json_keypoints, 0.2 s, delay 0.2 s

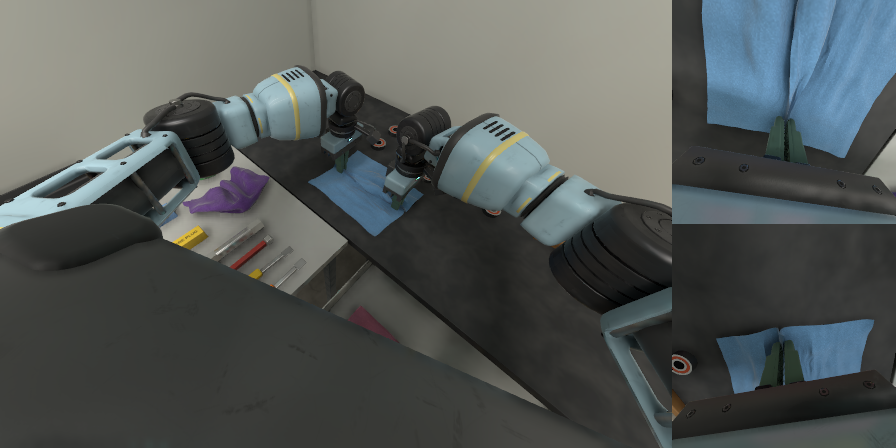R 584 20 798, -1 -1 -100, -94 33 0, 5. L 654 205 795, 0 0 -100, -94 34 0, 3. Base. Head 23 57. Camera 192 27 1257, 50 21 -84, 39 -92 0
{"right": {"points": [585.2, 21.7, 918.3, 596.0, 16.4, 798.2, 572.7, 24.6, 798.3]}, "left": {"points": [654.4, 205.0, 914.7, 643.4, 208.8, 794.7, 664.8, 201.0, 794.7]}, "base": [0.0, 0.0, 0.000], "head": [0.400, 0.999]}

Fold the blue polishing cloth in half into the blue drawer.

{"right": {"points": [584.2, 20.7, 934.9, 593.0, 16.4, 814.9, 574.0, 23.1, 815.0]}, "left": {"points": [653.9, 205.8, 932.1, 644.2, 209.1, 812.2, 663.0, 202.2, 812.1]}, "base": [-0.1, -0.1, 0.000]}
